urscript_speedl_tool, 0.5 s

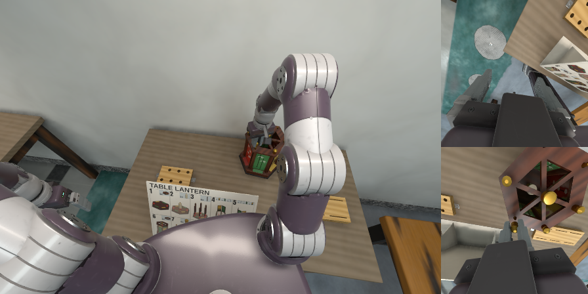R 157 659 472, 0 100 1, 97 0 26, 16. L -480 609 173, 1 100 -1, 98 -1 21, 94. Base. Camera 920, 0 83 56, 100 0 0

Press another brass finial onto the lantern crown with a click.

speedl(in_tool([0.003, 0.002, 0.036, 0.00, 0.00, 0.00]), a=5) # right
rq_move(255) # right
speedl(in_tool([0.000, 0.000, 0.000, 0.00, 0.00, 0.00]), a=5) # left
rq_move(0) # left
set_base([0.000, 0.000, 0.000])
